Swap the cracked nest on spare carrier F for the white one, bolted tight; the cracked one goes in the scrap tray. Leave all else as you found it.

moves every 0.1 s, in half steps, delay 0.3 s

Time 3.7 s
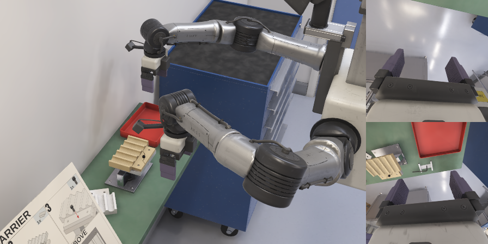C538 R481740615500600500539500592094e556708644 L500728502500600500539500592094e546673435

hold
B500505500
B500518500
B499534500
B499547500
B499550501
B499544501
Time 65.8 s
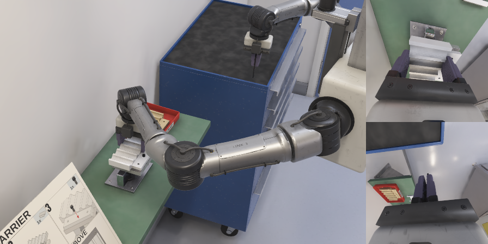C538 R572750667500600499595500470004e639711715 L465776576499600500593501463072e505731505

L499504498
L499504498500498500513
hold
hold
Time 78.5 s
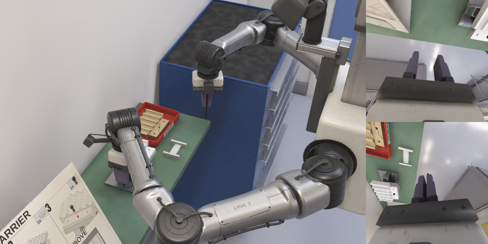C538 R522751601501600499600499507004e580711662 L466750514500600500539500592036e501724442

R403504432501468502500
R404504434500468500500
R404506434498468501500
R404506434499470503500
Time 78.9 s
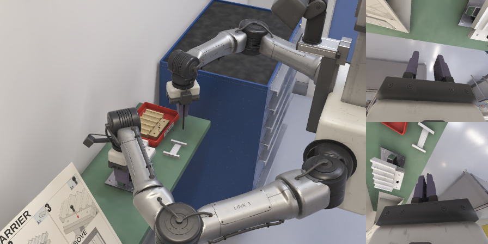C538 R504752589501600499597499526004e562712646 L466750514500600500539500592036e501724443

R409506437501470502500
R425512448501476502500
R445520465501482502500
R469524482
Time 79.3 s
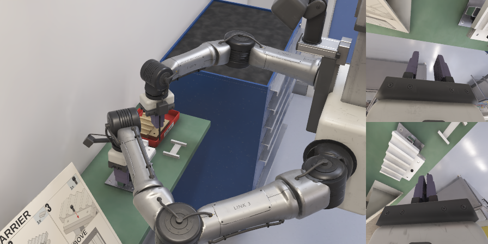C538 R482753574501600499587499549004e549712626 L466750514500600500539500592036e501724443

R487520493501496502500
R498512501
hold
hold
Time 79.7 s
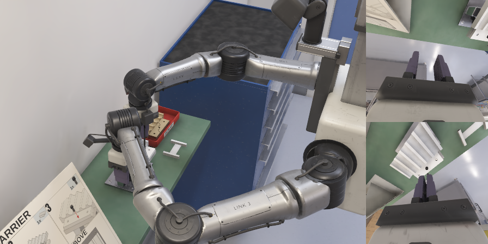C538 R473757567501600499581499558004e543714609 L466750514500600500539500592036e501724442

hold
R498514501497502499500
R496528501497504497500
R496528501
R497518499
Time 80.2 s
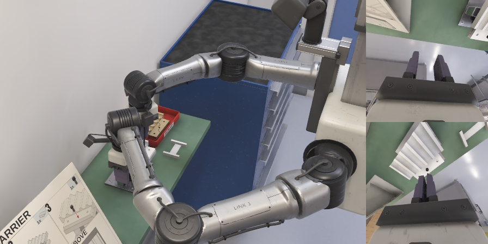C538 R473758567501600499581500559004e543715609 L466750514500600500539500592036e501724442

R500512500
R501510502500506500500
R506506505500542500500
R510504505500578500500
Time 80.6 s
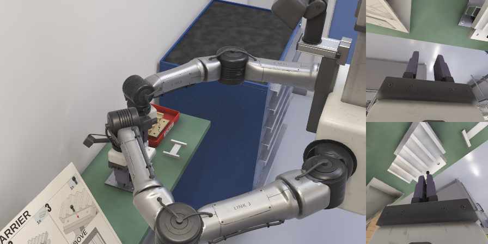C538 R472762567502600498582499557004e542717608 L466750514500600500539500592036e501724442

R512502505500586500500
R511502503500576500500
R509502501500570500500
R508502499500570500500
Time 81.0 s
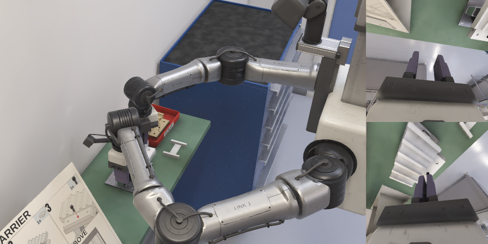C538 R473764568501600497594500533004e543718611 L466750514500600500539500592036e501723442

R510502499500570500500
R510502499500570500500
R510502497500570500500
R509502495500570500500
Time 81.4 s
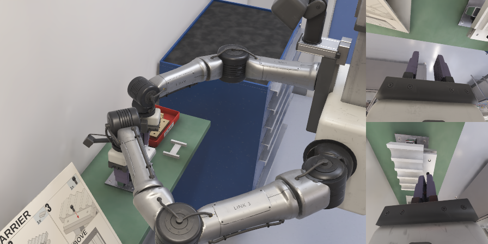C538 R475764568500600497599500483004e544718614 L466750514500600500539500592036e501724442

R507502496500572500500
R506502494500570500500
R505502496500560500500
R505502496501546502500
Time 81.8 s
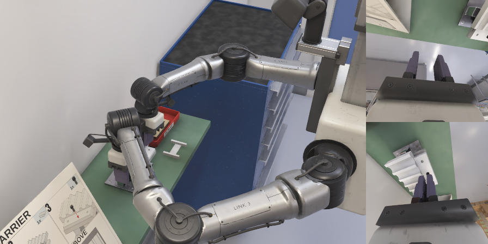C538 R477764567499600498584500446005e544718615 L465750514500600500539500592036e501724442

R504502499501530502500
R502502499
hold
hold
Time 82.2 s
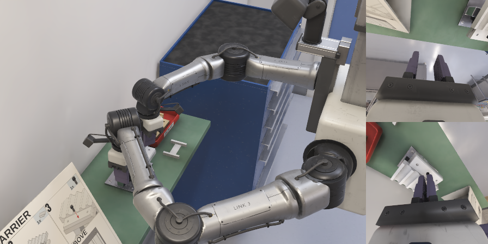C538 R478764566498600498553499415005e544718616 L465750514500600500539500592036e501724442

R499500503501490502500
R499500504501476502500
R499494504500478500500
R499486503
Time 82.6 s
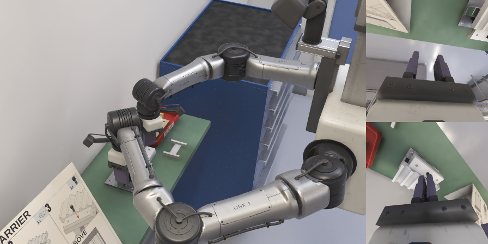C538 R478764566498600498550499413005e544718616 L465750514500600500539500592036e501724442

R501472502
R501464502500498500500
R504474505495488504500
R508486512489474506500 L501500502500498500500
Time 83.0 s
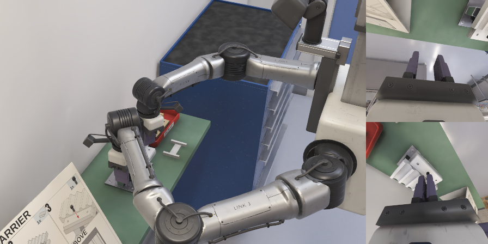C538 R478763567498600498559499420004e545718616 L466750514500600500539500592036e501724442

R514492525481454512500 L507500517505488496500
R520490536474438519500 L516500537511476494500
R524490543472428526500 L525498566519456488500
R527488544474424529500 L535498590526438481500
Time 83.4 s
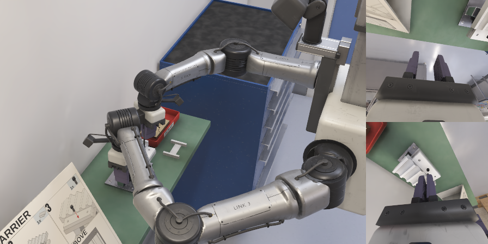C538 R478758568496600495566498425004e546715619 L465750514500600500539500592036e501724443

R526486542474424536500 L542498604529428474500
R526484542475426541500 L543496610528424468500
R526486542477428545500 L544494612526424462500e490522547
R527486544480430548500 L544494612525426459500
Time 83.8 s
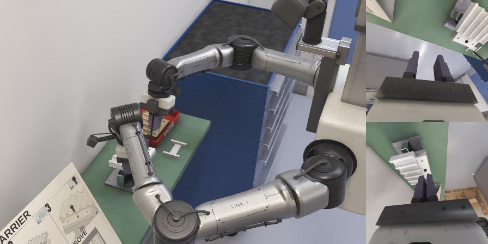C538 R483755576488595473594502465004e554721636 L470750526506599513510486599036e499726448

R526486542481434552500 L543494610523428453500
R525484538483442554500 L544494612522430449500
R518488530486456542500 L543494608521436447500
R511492522493472530500 L540492601519442448500
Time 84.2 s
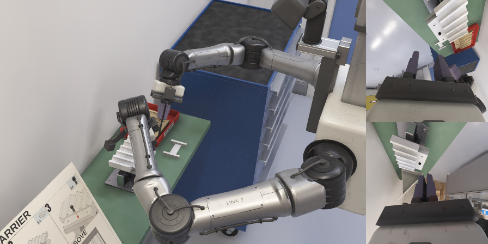C538 R488752585479584449594531512004e566730650 L479749549517591537454474585036e497731458

R505498509497486516500 L529494577513456456500
L518496551507472470500
L510498524504486486500
hold
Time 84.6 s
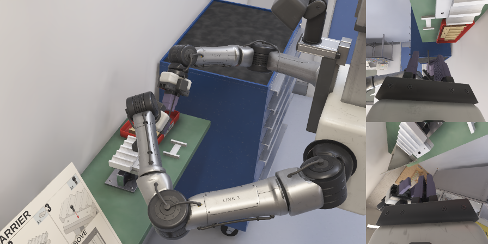C538 R492750591475571434572559536004e575737656 L488748571526577559415489551036e497739469

L500500500
L497500499500500500500
L500502500500500500486
L502506506
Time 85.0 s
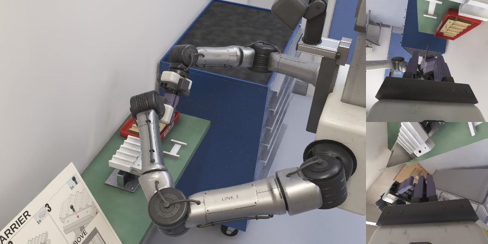C538 R493750591474570433570561537004e576738657 L491747578528571565408500539036e497741473

L506512511
L508522518
L510530524499500498500e502508514
L511532528
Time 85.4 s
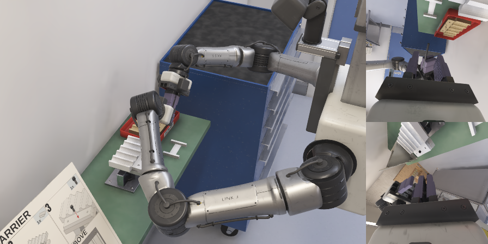C538 R493750591474570433570561537004e576738657 L491747578528571565408500539036e497741473

L510526526
L508520518
L504512511
L501506504
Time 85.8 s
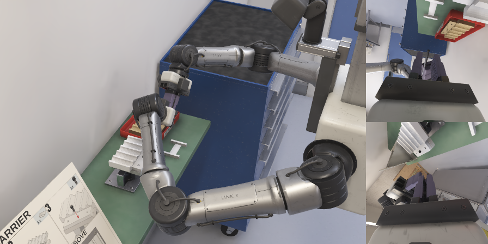C538 R493750591474570433570561537004e576738657 L493753582528571565408501539022e497743476

hold
hold
L500500500500500500478
hold
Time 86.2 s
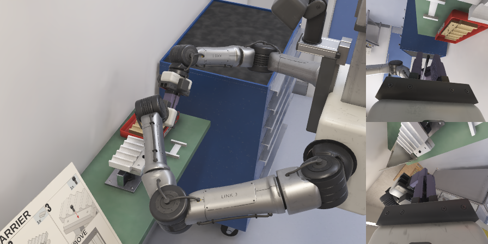C538 R493750591474570433570561537004e576738657 L494756585528571565408501539022e498745478

hold
hold
hold
hold
hold
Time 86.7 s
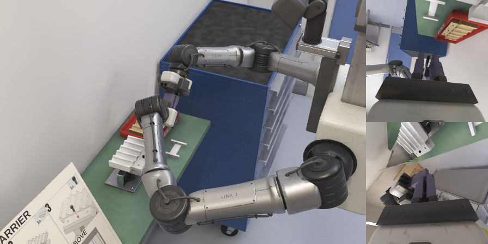C538 R493750591474570433570561537004e576738657 L494756585528571565408501539011e498745478

hold
hold
hold
L501500502
hold
hold
L501500502
hold
R500500500500500500519
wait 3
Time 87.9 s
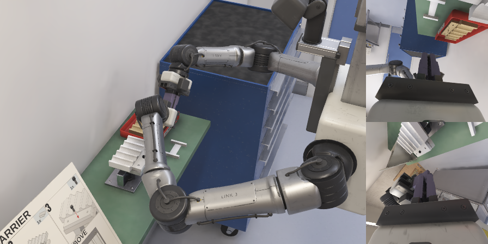C538 R493750592474570434570561537004e576738657 L494756585528571565408501539004e498745478

hold
hold
hold
R502494506 L499502498
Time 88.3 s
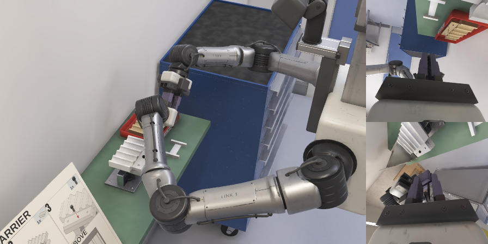C538 R493750591474570434570561537023e576738657 L494756586528571565408501539004e498745479

R504488511 L499504496
R509476520 L498506494
R513470529500498500536 L498510492499500503500
R518464543 L498522492492498509500
R521464552e529476526 L501538496484498516500
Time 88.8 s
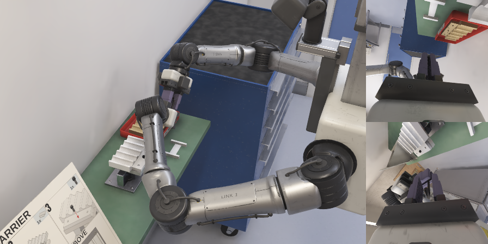C538 R493748593474570434570561537023e576737657 L494756585528571565408501539004e498745478

R526468561 L504556499472500526500
R527474567 L507572502462500533500
R528482569 L507578502458500539500
R531486570 L506580500454500540500
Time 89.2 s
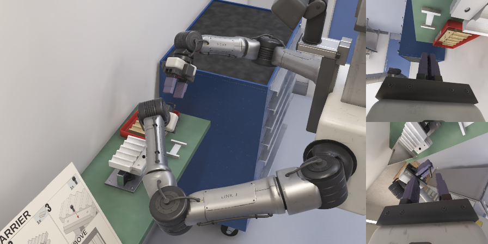C538 R497741602474570433570561537042e580734661 L494762584522577559408497538004e498745477

R531488572 L506578500453500538500
R531488570 L506576500456500535500e505486563
R526490563 L506568500467502527500
R521492552 L504560499476502518500
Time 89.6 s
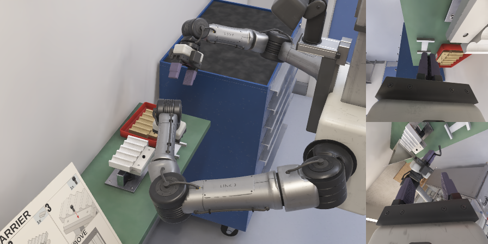C538 R503737616474570433570561537059e589731667 L495778584499595533410484542004e497742486

R514494538 L501546497486500509500
R510496524 L499528498
R506498511 L500514500
hold
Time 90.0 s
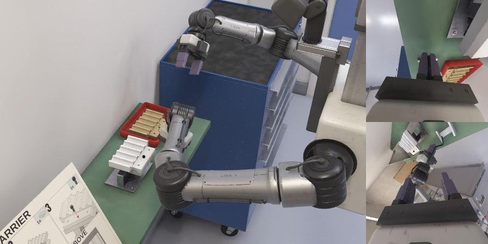C538 R508735629474570433570561537059e596730670 L496792584482598512414479547004e499741496

hold
hold
L500504500
L499512498
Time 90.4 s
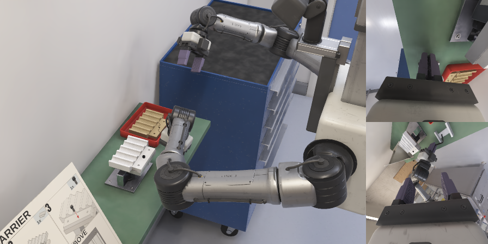C538 R509735631474570433570561537059e597730671 L496795584482598510414479546004e500743498

L499522498
L499524498501500502500
L500520500
L500512500500500500513
hold
